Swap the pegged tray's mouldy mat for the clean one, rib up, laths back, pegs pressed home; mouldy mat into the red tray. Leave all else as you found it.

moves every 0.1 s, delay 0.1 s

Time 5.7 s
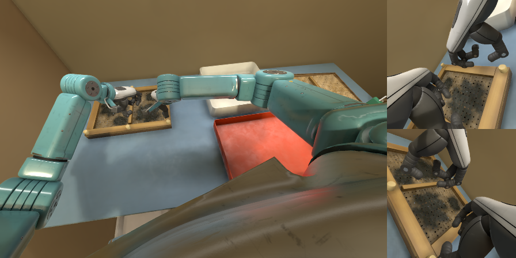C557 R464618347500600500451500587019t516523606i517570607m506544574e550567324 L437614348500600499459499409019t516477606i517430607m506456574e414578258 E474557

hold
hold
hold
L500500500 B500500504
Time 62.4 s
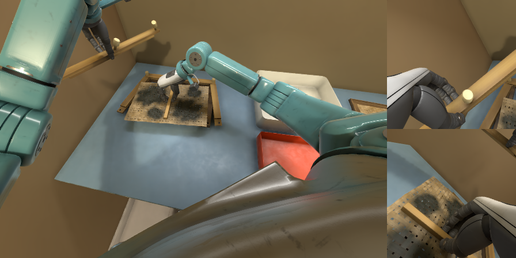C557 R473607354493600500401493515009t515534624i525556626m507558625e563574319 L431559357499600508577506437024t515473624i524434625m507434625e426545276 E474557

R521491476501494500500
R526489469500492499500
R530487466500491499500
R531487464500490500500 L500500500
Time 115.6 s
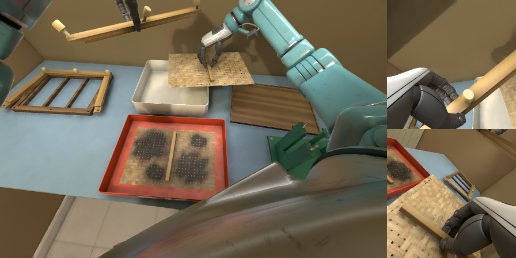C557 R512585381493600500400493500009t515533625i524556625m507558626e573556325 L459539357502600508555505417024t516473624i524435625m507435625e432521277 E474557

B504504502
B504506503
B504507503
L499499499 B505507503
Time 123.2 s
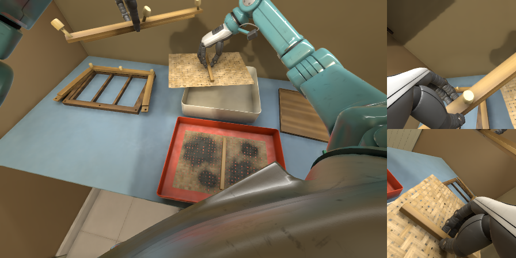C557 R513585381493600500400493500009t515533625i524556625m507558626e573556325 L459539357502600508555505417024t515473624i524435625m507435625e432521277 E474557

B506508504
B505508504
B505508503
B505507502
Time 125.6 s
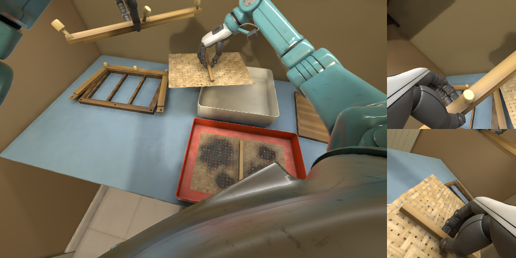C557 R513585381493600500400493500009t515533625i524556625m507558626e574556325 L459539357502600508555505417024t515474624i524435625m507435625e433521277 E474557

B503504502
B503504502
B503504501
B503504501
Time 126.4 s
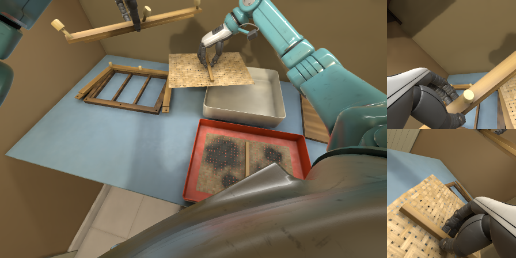C557 R513585381493600500400493500009t515533625i524556625m507558626e573556325 L459539357502600508555505417024t515473624i524435625m507435625e432521277 E474557

B502503501
B502503501
B502502501
B501502501
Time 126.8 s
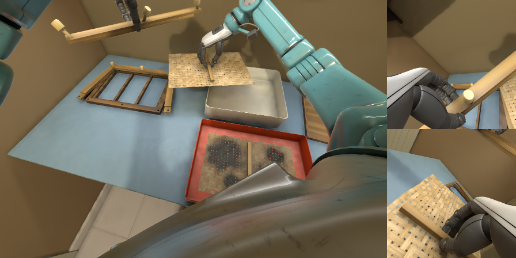C557 R513585381493600500400493500009t515533625i524556625m507558626e573556325 L459539357502600508555505417024t515474624i524435625m507435625e432521277 E474557

hold
B501501501
hold
hold
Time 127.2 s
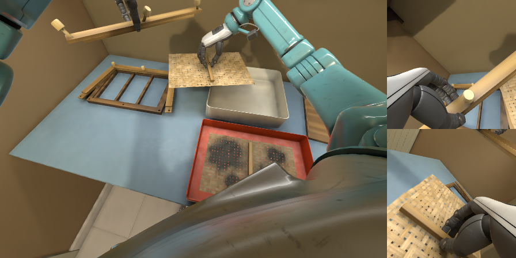C557 R513585381493600500400493500009t515533625i524556625m507558626e573556325 L459539357502600508555505417024t515474624i524435625m507435625e432521277 E474557

B500501500
B501501500
B502502501
B503503502
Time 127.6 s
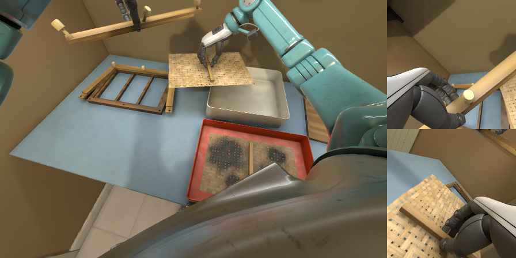C557 R513585381493600500400493500009t515533625i524556625m507558626e573556325 L459539357502600508555505417024t515474624i524435625m507435625e432521277 E474557

B504504502
B505505502
B505505502
B505505502
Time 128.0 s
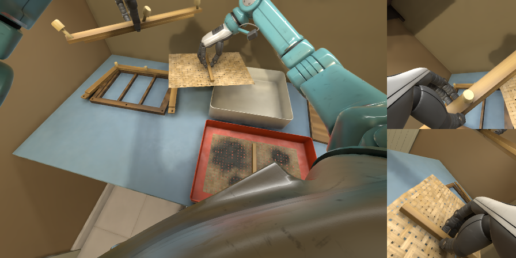C557 R513585381493600500400493500009t515533625i524556625m507558626e573556325 L459539357502600508555505417024t515474624i524435625m507435625e432521277 E474557

B506506503
B506507503
B506507503
B507507504
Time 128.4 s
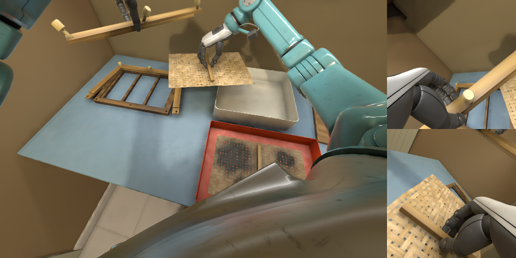C557 R513585381493600500400493500009t515533625i524556625m507558626e573556325 L459539357502600508555505417024t515474624i524435625m507435625e432521277 E474557

B507507504
B507508504
B507508503
Lt501482495 B507508503
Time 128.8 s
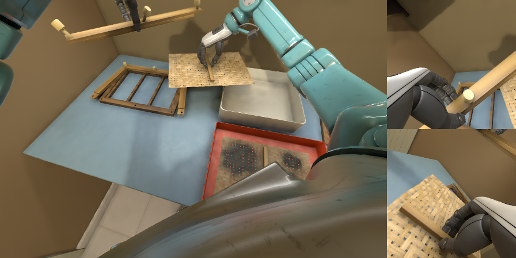C557 R513585381493600500400493500009t515533625i524556625m507558626e574556325 L459539357502600508555505417024t515474624i524435625m507435625e433521277 E474557

B507507503
B507507504
B507507504
B506506503
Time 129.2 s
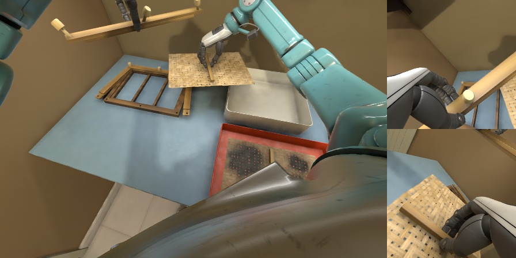C557 R513585381493600500400493500009t515533625i524556625m507558626e573556325 L459539357502600508555505417024t515473624i524435625m507435625e432521277 E474557

B505505502
B505505502
B505505502
B504504502
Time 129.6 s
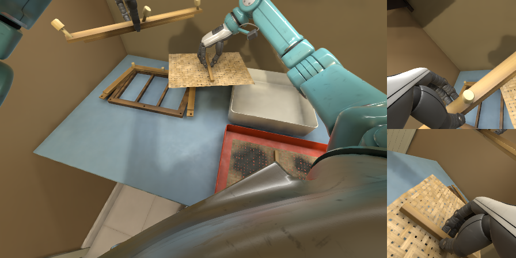C557 R513585381493600500400493500009t515533625i524556625m507558626e573556325 L459539357502600508555505417024t515473624i524435625m507435625e432521277 E474557

B503504502
B502503502
B502502501
hold
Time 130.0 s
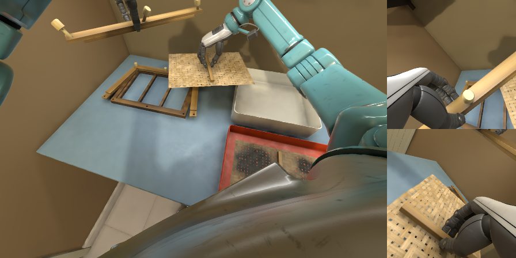C557 R513585381493600500400493500009t515533625i524556625m507558626e573556325 L459539357502600508555505417024t515473624i524435625m507435625e432521277 E474557

hold
hold
hold
B501501500
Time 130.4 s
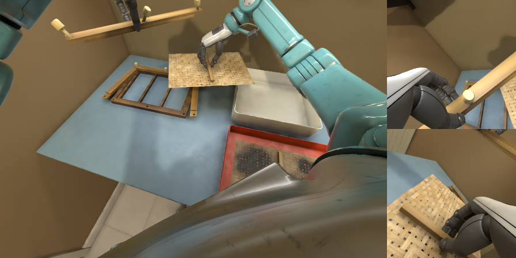C557 R513585381493600500400493500009t515533625i524556625m507558626e573556325 L459539357502600508555505417024t515473624i524435625m507435625e432521277 E474557

hold
B501501501
B501502501
B502502501
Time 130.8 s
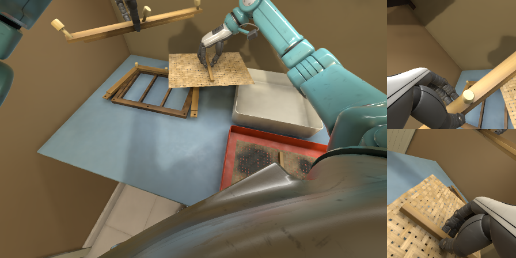C557 R513585381493600500400493500009t515533625i524556625m507558626e573556325 L459539357502600508555505417024t515473624i524435625m507435625e432521277 E474557

B502502501
B502502501
B502502501
B503503501
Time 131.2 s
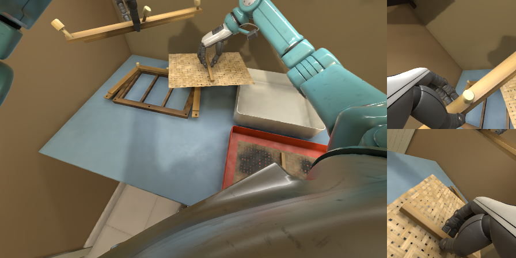C557 R513585381493600500400493500009t515533625i524556625m507558626e573556325 L459539357502600508555505417024t515473624i524435625m507435625e432521277 E474557

B503503502
B503503502
B503503501
B503503501
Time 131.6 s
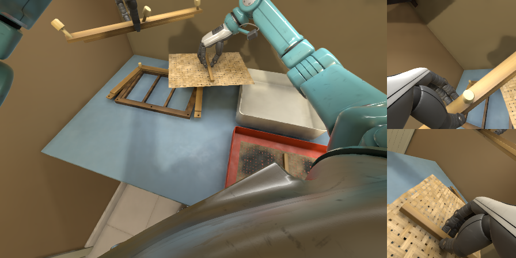C557 R513585381493600500400493500009t515533625i524556625m507558626e573556325 L459539357502600508555505417024t515473624i524435625m507435625e432521277 E474557

B503503502
B503504502
B503504502
B504504502
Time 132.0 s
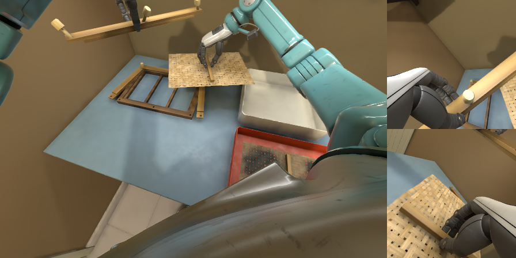C557 R513585381493600500400493500009t515533625i524556625m507558626e573556325 L459539357502600508555505417024t515473624i524435625m507435625e432521277 E474557

B504504502
B504504501
B503503501
B503503502
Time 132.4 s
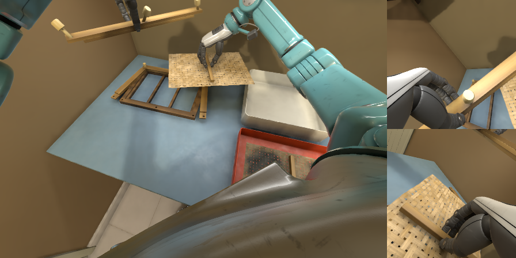C557 R513585381493600500400493500009t515533625i524556625m507558626e573556325 L459539357502600508555505417024t515473624i524435625m507435625e432521277 E474557

B504504502
B504504502
B504504502
B503504502
